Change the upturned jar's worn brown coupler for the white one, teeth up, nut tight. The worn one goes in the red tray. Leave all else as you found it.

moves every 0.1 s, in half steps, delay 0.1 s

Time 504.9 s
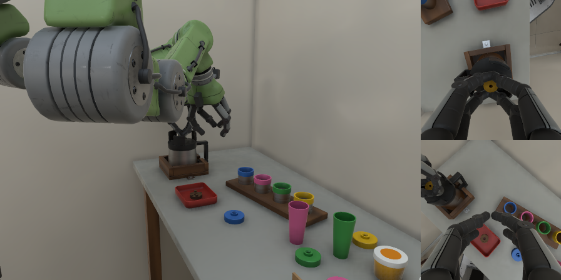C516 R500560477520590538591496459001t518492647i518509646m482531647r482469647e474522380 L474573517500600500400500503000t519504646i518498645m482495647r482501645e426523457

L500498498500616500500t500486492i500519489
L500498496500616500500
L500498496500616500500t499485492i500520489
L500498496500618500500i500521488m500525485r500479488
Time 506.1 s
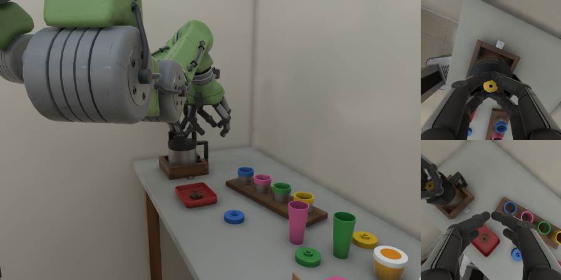C516 R500560477520590538591496459001t518492647i518509646m482531647r482469647e474522380 L474573517500600500587500549000t519504646i518498645m482495647r482502645e427530458

L500498496500568500500
L500498496500524500500
Lt499487493i500518490m500522488r500482490
Lt499489495i500515492m500519490r500485492
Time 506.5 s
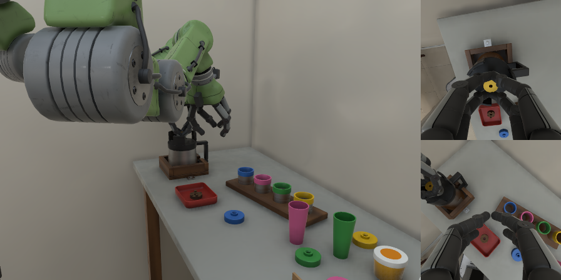C516 R500560477520590538591496459001t518492647i518509646m482531647r482469647e474522380 L474573517500600500598500521000t519504646i518498645m482495647r482502645e427531459

Lt499490495i500514493
Lt499495496i500508495m500512493r500491495
L500498498500496500500t499503499i500497499m500500497r500503499
L500498498500486500500t499510500i500489501m500492499r500511501
L500498498502474500500t499511502i500487503m500490501r500513502
L498496496502454500500t500510502i500487503m500490502r500514503
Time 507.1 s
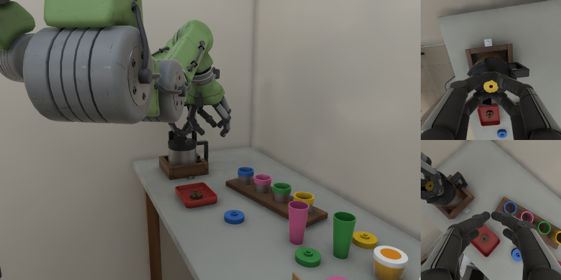C516 R500560477520590538591496459001t518492647i518509646m482531647r482469647e474522380 L475574517500600500596500528000t518510645i518493645m482492645r482506645e427531459

L498498496500432500500t500503501i500491502m500494501
L500498498500410500500i500498500m500498500r500502500
L500498498500394500500i500501500m500501500r500499500
L500498498500388500500t500499500
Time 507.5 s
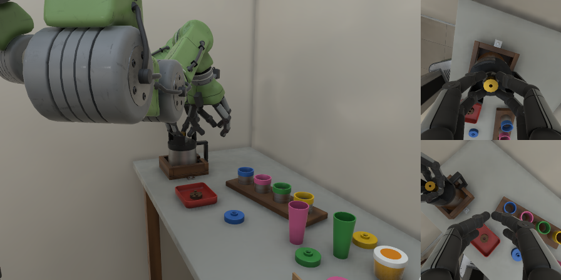C516 R500560477520590538591496459001t518492647i518509646m482531647r482469647e474522380 L475573517500600500567500574016t518515647i518484647m482485647r482516647e427529458

L498498498500386500500i500502500m500501500r500498500
L498498498500386500500
L500498496500386500500
L500498498500386500500
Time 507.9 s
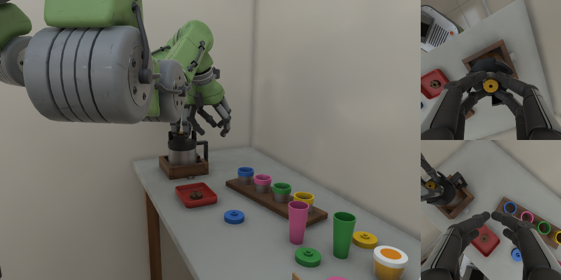C516 R500560477520590538591496459001t518492647i518509646m482531647r482469647e474522380 L474573517500600500489500599013t518514647i518486647m482486647r482514647e427525458

L500500496500386500500e500492500
L498498498500386500500
L500496498500386500500
L500498498500386500500
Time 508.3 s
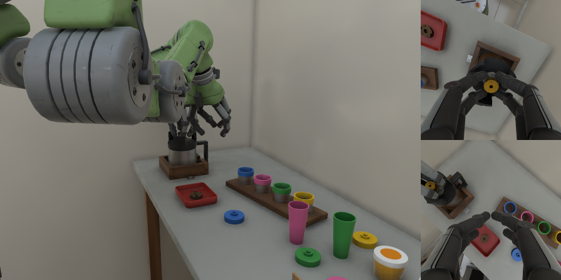C516 R500560477520590538591496459001t518492647i518509646m482531647r482469647e474522380 L474573517499600500418500558012t518514647i518486647m482486647r482514647e427522458

L500500496500386500500
L498498498500386500500
L498496498500386500500
L500498498500386500500e498488500
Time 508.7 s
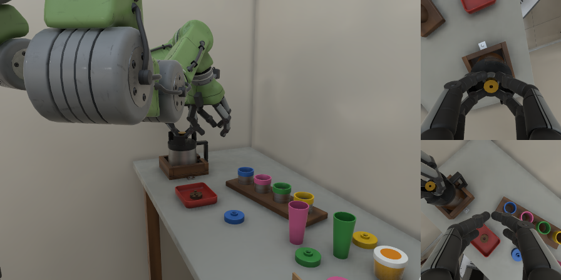C516 R500560477520590538591496459001t518492647i518509646m482531647r482469647e474522380 L474573517500600499403499477012t518514647i518486647m482486647r482514647e426518457

L500498498500386500500
L498498498500386500500
L498498498500386500500
L500500496500388500500
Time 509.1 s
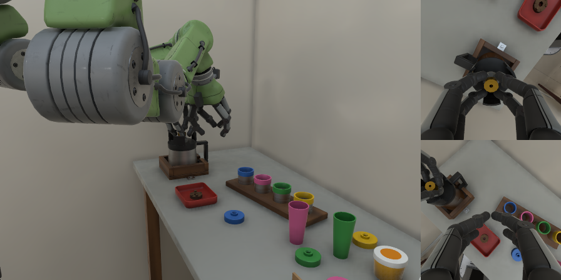C516 R500560477520590538591496459001t518492647i518509646m482531647r482469647e474522380 L474574517500600499452499412012t518514647i518486647m482486647r482514647e426515457

L500498496502388500500e500488500
L500498496502386500500
L500496498500386500500
L500498498500386500500e502492504
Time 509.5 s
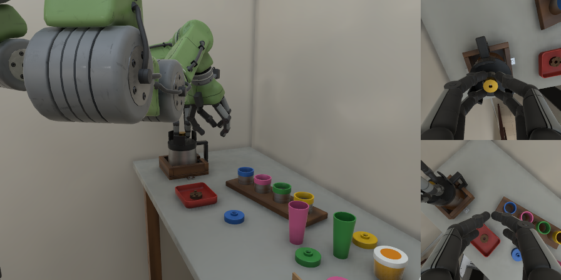C516 R500560477520590538591496459001t518492647i518509646m482531647r482469647e474522380 L474574517500600500534500406012t518514647i518486647m482486647r482514647e426511457

L500498498500386500500
L498500496500386500500
L498496498500394500500
L500498498500432500500
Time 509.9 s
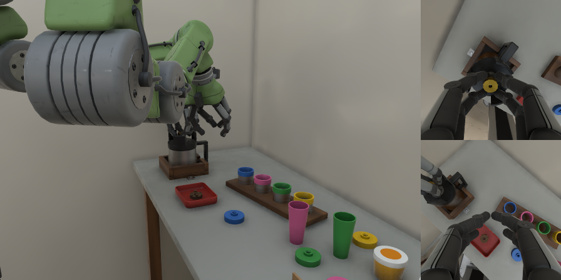C516 R500560477520590538591496459001t518492647i518509646m482531647r482469647e474522380 L474574517500600500592500462012t518514647i518486647m482486647r482514647e426509456

hold
Le500528500
L498498496500500500500
hold
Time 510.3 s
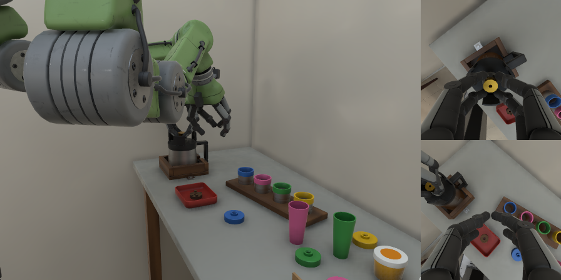C516 R500560477520590538591496459001t518492647i518509646m482531647r482469647e474522380 L475573517500600500598500481012t518514647i518486647m482486647r482514647e426510456

hold
Lt500497500i500504500m500503500r500497500
L500498498502502500500t500495500i500506500m500506500r500495500
L500498498502506500500t500495500r500495500
L500498498500508500500t500495500i500506500m500506500r500494500
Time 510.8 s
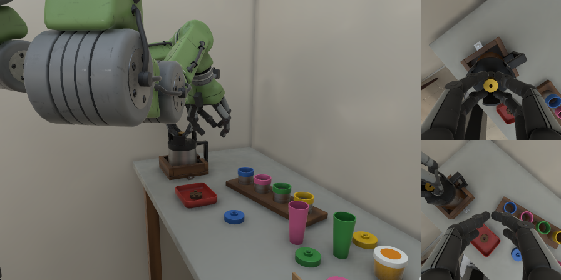C516 R500560477520590538591496459001t518492647i518509646m482531647r482469647e474522380 L474573517500600500598500480005t518511647i518490647m482489647r482511647e425510456

L500500498500516500500t500495500i500506500m500506500r500494500
L500500498500526500500t500497499i500506498m500506498r500495498
L500500498500546500500t500492495i500513493m500513493r500487493
L500500498500568500500t500488493i500519489m500519489r500482489
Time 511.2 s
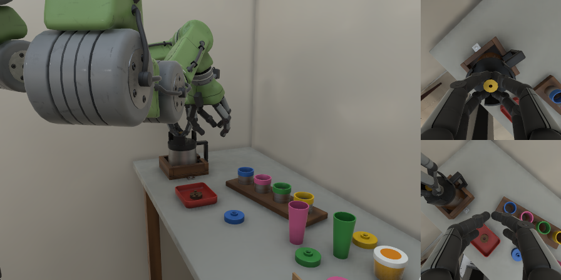C516 R500560477520590538591496459001t518492647i518509646m482531647r482469647e474522380 L474573517500600500594500465000t518507647i518493647m482493647r482507647e426511457

L500498498502590500500i500518489r500482490
L500496498502606500500t500487493i500521488m500520489r500480489
L500496496500612500500t500485492i500523487m500522487r500478488
L498496496500614500500i500520489
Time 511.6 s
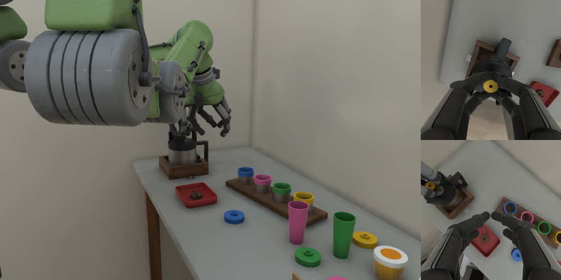C516 R500560477520590538591496459001t518492647i518509646m482531647r482469647e474522380 L475574517500600500550500413000t519504645i518497645m482495646r482505645e426514456

L498496496500614500500
L500496498500616500500
L500496498500616500500i500520488m500520489
L498496498500614500500
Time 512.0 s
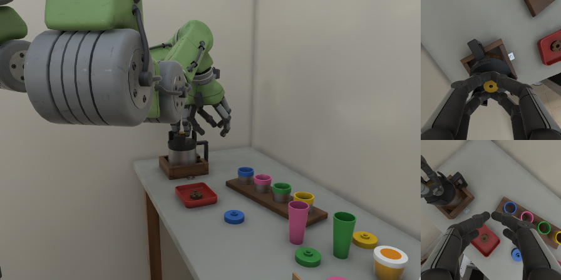C516 R500560477520590538591496459001t518492647i518509646m482531647r482469647e474522380 L475574517500600500468500405000t519504645i518497645m482497645r482503644e426517457

L500496496500614500500
L500496496502614500500
L500498496502614500500m500520488
L500498498500616500500
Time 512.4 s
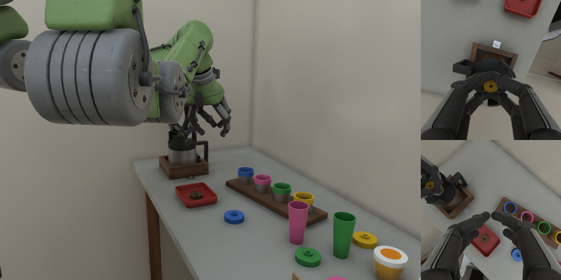C516 R500560477520590538591496459001t518492647i518509646m482531647r482469647e474522380 L474574517500600500408500461000t519504645i518497645m482497645r482503644e426520457

L500496498500616500500
L498496496500614500500
L500496496500614500500
L500496498500614500500
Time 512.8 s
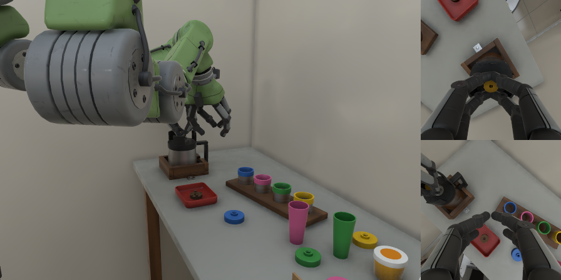C516 R500560477520590538591496459001t518492647i518509646m482531647r482469647e474522380 L474574517500600499410501543000t519504645i518497645m482497645r482503645e426522458

L500496498502614500500
L500496496502614500500
L500496496500614500500
L500496496500614500500
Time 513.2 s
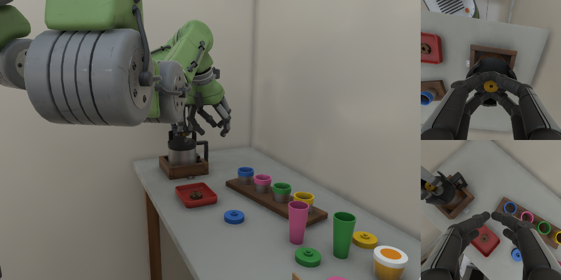C516 R500560477520590538591496459001t518492647i518509646m482531647r482469647e474522380 L474574517500600500473500596000t519504645i518497645m482497645r482503645e427525458

L500498496502616500500
L500498496502616500500t499487493
L500496496500614500500
L500496498500614500500
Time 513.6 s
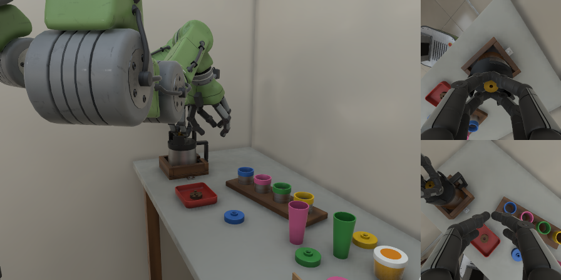C516 R500560477520590538591496459001t518492647i518509646m482531647r482469647e474522380 L474574517500600500554500584000t519504645i518497645m482497645r482503645e427528458

L500498498500614500500
L500496496500606500500
L500496496500568500500
L500496496500526500500
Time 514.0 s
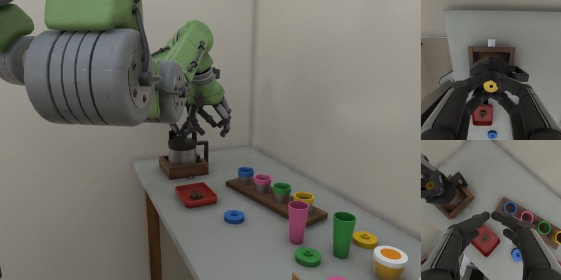C516 R500560477520590538591496459001t518492647i518509646m482531647r482469647e474522380 L475574517500600500598500522000t519504645i518497645m482497645r482503645e427530458

Le502520506
hold
L500496498
Le504518504
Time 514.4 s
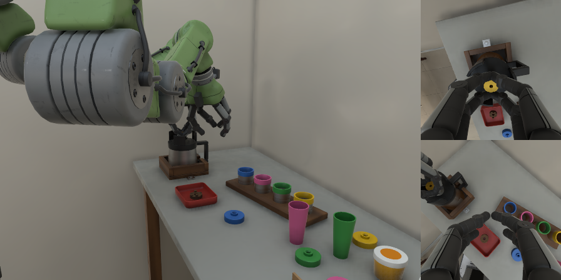C516 R500560477520590538591496459001t518492647i518509646m482531647r482469647e474522380 L475574517500600500599500517000t519504645i518497645m482497645r482503645e428531459

hold
hold
hold
hold
hold
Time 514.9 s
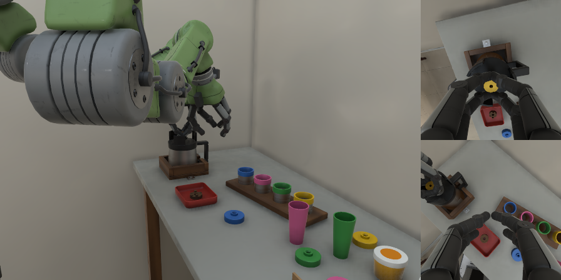C516 R500560477520590538591496459001t518492647i518509646m482531647r482469647e474522380 L475574517500600500599500517000t519504645i518497645m482497645r482503645e428532459

L498496496
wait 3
L500496496500498500500t499489494i500517490m500517490r500483490
L500496496500494500500t499497498i500506496m500506496r500493496
L498496496502486500500t499507501i500493501m500493501r500506501
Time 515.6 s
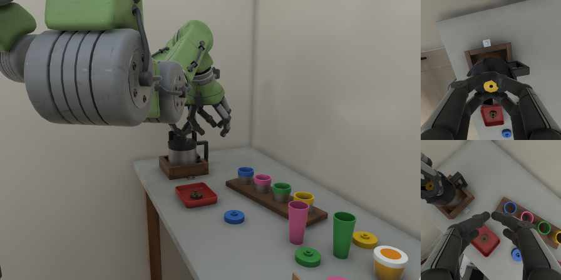C516 R500560477520590538591496459001t518492647i518509646m482531647r482469647e474522380 L474574517499600500598501518000t519504645i518498645m482497645r482503645e428532459

L498494498502474500500t500510502i500488502m500489502r500511502
L500494498500454500500t500511503i500486503m500488503r500513503
L500498496500432500500t500508502i500488502m500490502r500511502
L500500496500410500500t500502501i500496501m500496501r500505501
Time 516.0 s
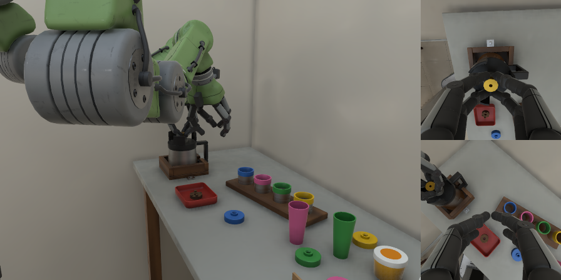C516 R500560477520590538591496459001t518492647i518509646m482531647r482469647e474522380 L474573517499600500590500543011t519514647i518487646m482487647r482513646e428531459

L500500498500394500500t500499500i500501500m500499500r500501500
L498498498500388500500m500501500r500498500
L498498498500386500500
L500498498500384500500
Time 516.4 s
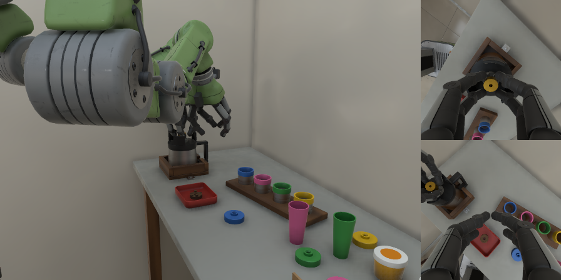C516 R500560477520590538591496459001t518492647i518509646m482531647r482469647e474522380 L474573517499600500534500594013t519514647i518486647m482485647r482515647e427528458

L500498496500384500500
L498498496500386500500
L500498498500386500500
L500498498500384500500
